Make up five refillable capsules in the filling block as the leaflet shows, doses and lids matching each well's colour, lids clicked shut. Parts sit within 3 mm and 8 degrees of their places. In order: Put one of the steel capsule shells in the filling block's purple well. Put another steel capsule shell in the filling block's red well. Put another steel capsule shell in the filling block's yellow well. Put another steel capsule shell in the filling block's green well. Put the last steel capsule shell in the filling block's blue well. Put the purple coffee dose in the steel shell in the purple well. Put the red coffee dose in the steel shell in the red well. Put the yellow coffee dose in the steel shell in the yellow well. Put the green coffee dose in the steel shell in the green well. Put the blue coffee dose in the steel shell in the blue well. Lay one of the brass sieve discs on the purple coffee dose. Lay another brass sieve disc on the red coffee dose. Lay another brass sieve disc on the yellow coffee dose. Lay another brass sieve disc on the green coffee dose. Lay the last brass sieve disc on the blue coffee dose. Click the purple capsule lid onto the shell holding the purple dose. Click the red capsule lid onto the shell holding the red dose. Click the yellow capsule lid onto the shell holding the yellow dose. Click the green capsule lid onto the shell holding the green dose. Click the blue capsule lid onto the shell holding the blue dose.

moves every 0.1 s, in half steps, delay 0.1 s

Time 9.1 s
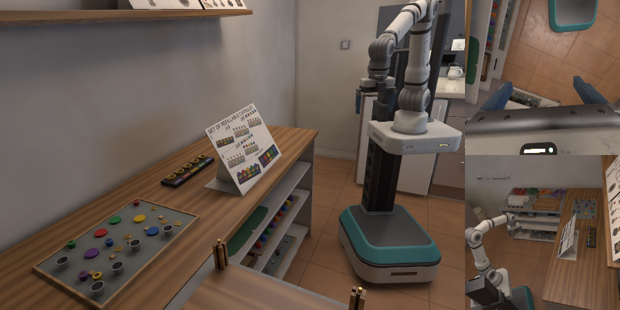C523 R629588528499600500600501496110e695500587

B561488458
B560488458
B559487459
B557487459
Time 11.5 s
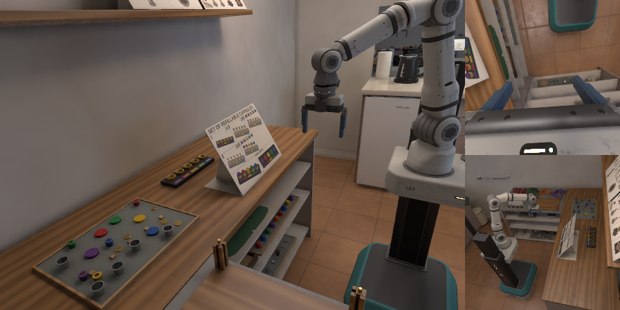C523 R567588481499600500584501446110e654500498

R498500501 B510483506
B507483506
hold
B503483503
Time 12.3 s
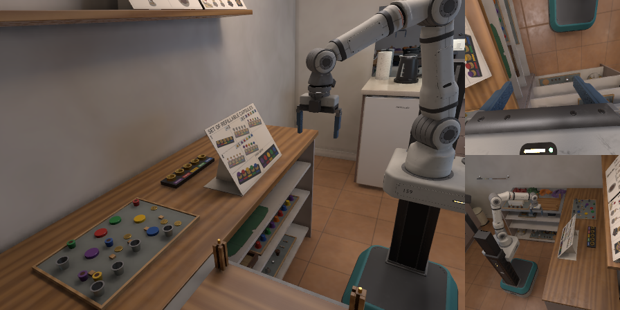C523 R562588480499600500582501442110e649500494

B540484456
R498500501 B547483445
B552484436
B555484428
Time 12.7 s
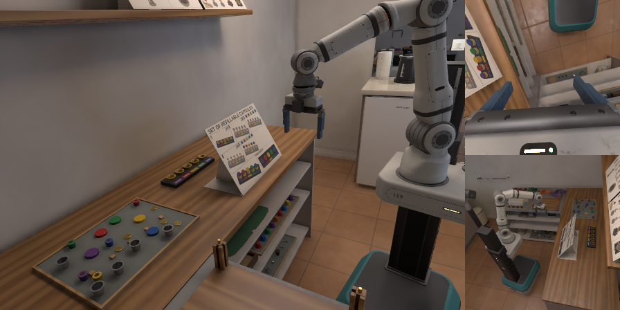C523 R549588483499600500574501433110e638500486

R501498501 B558483422
B560482418
B557484421
B556482425
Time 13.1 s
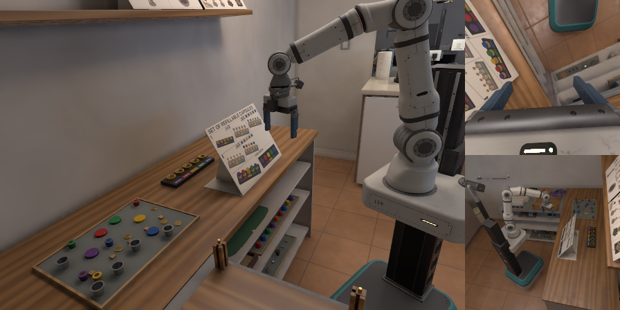C523 R532588491500600500560500420110e620500477

B555480432
B547482439
B541481450
B536478469
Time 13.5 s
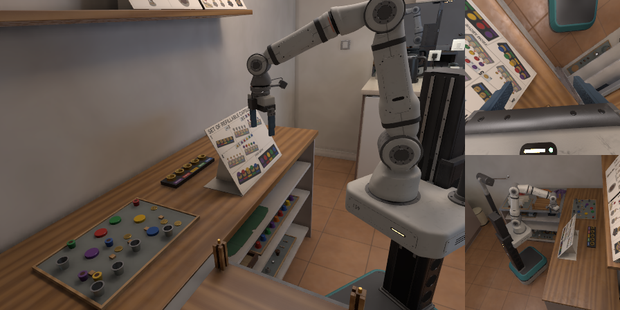C523 R520588504500600500542500409110e602500472

B528478476
B519478485
R505496498 B511476500
hold
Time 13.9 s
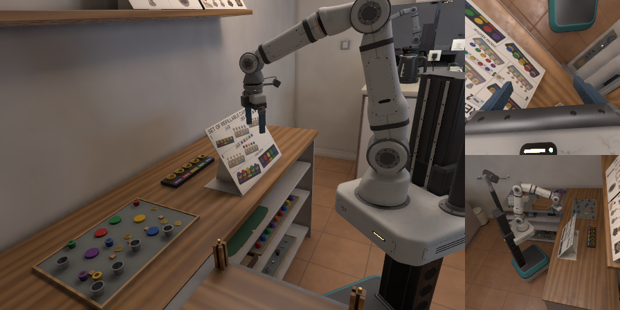C523 R514588510500600501533501406110e593500470

R501500498
hold
hold
hold
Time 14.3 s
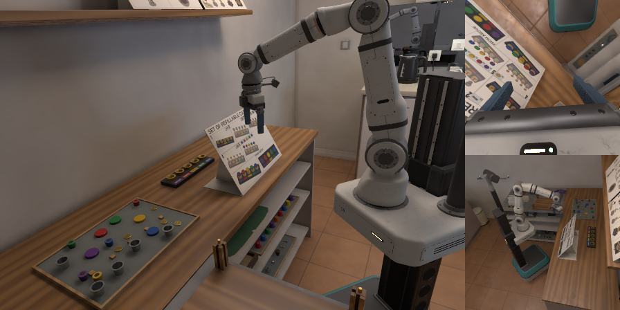C523 R513588509500600501534501406110e592500469

hold
hold
B500500499
B502500494
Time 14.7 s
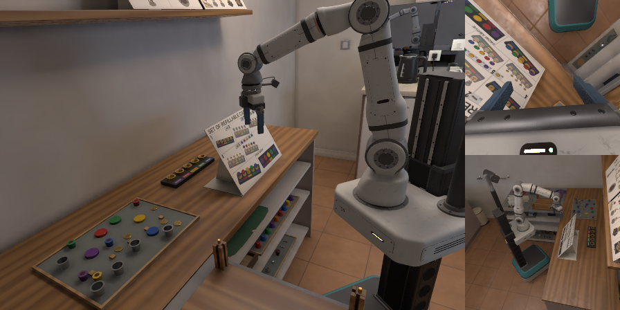C523 R513588508500600500534501406110e592500469

B506500485
B511500470
R497502501 B515500456
R501500503 B520499443
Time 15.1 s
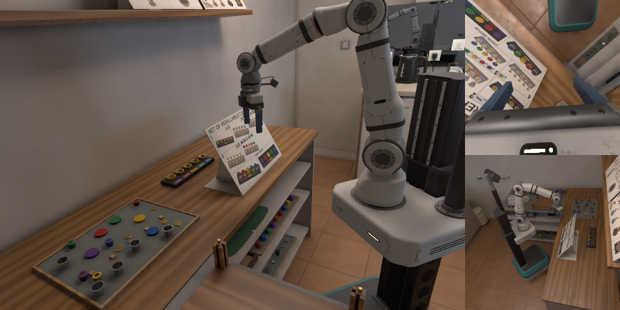C523 R512588512500600501531501405110e590500470

B524498431
B527499422
R500500500 B529499415
B531497407
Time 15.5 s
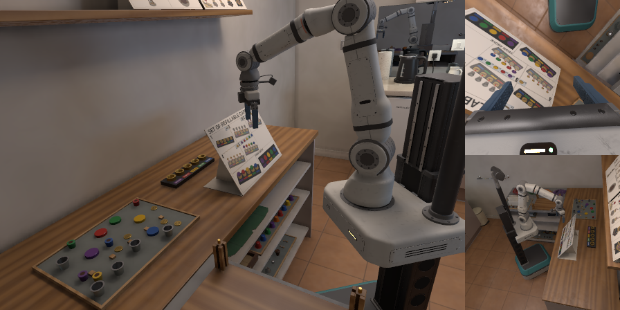C523 R512588527500600501515501401110e583500473

B531497399
B530497396
B532494396
R500502504 B532492400
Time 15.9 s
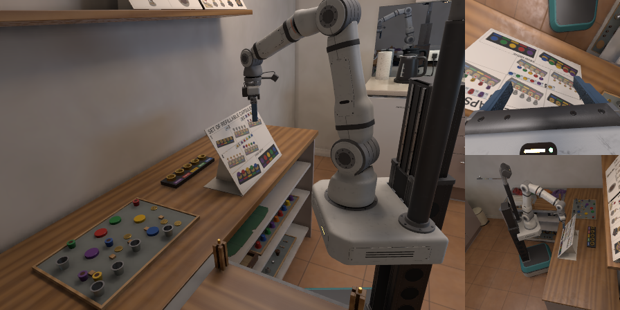C523 R517587547500600501492501400110e573500478

B529495404
B527493409
B527489427
R493508510 B522491436
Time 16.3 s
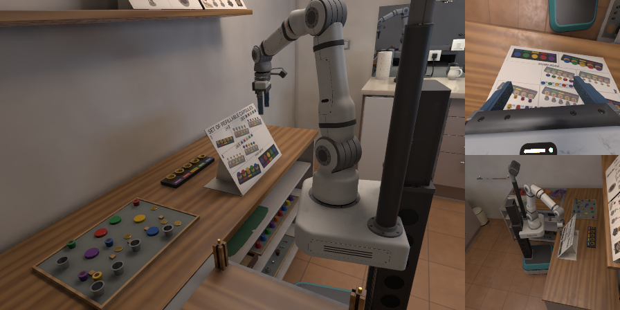C523 R528587568500600501467501405110e566500486

B517492446
B515487464
B511487474
R498500501 B505488480
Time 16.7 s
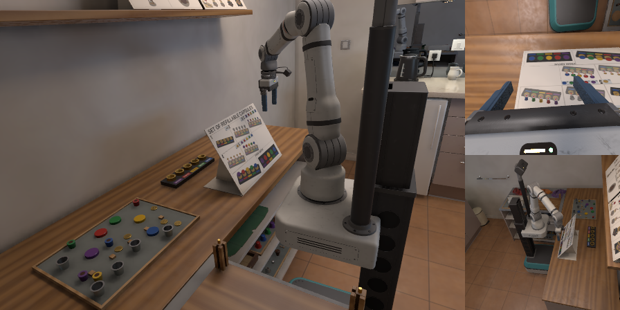C523 R535588579500600500454500411110e561500493

hold
R498500501
hold
R498500496
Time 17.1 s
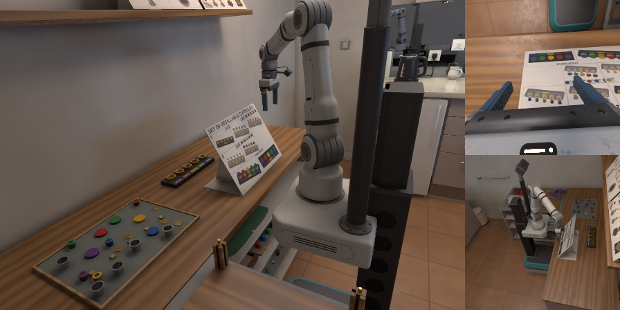C523 R536588579500600501452500412110e560500494

hold
hold
hold
hold
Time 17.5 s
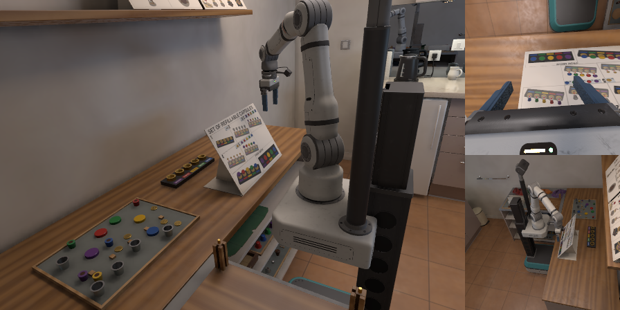C523 R536588579500600501452501412110e560500494

R491506482 B500500500
R478512462500500500460
R462520434500500500460
R452526419500498500460
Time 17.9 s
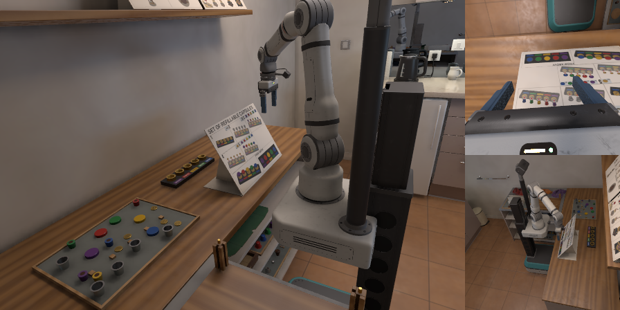C523 R533589574500600501452501412103e560499491

R444532407500498500460
R442534402500498500463
R443534399
R443534399
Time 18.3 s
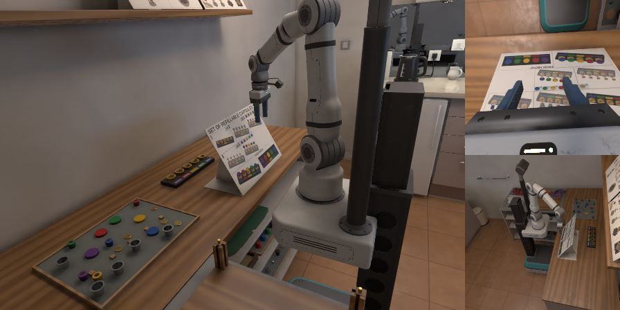C523 R522596556501600501453501412067e561498482

R441534400
R440534398
R442534397
R443534399498498501500
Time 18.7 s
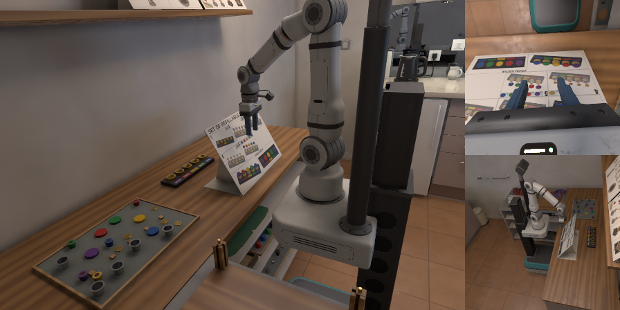C523 R511603535501600501453502412052e564497475

R441534400
R441534400
R440534398
R440534398
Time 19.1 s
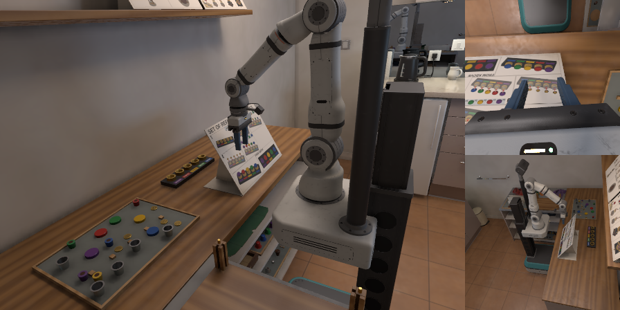C523 R499610515501600501454501411052e563497474

R441534400
R439534401498498501500
R436532400
R433532402
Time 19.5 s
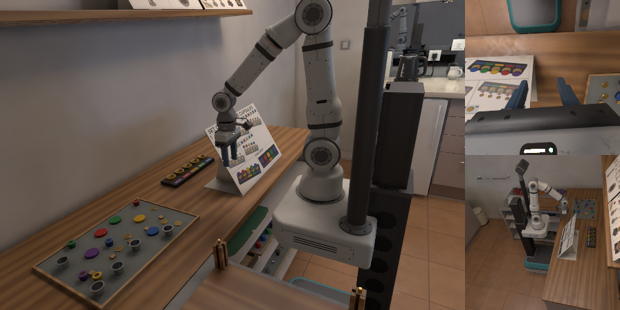C523 R487617495501600501455501411052e557498476

R429530404
R426528405
R422524407498498501500
R418520412
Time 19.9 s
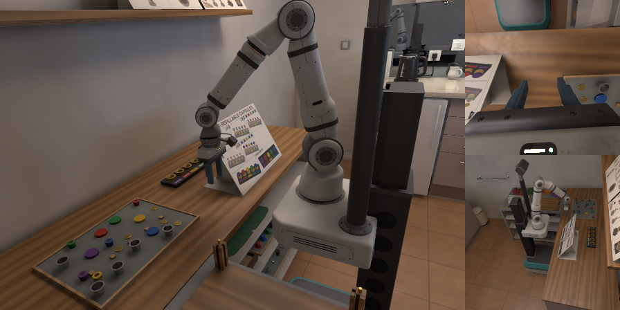C523 R473622476500600501455501411052e543500474

R411516417
R406512420
R400508425
R398508430498498501500
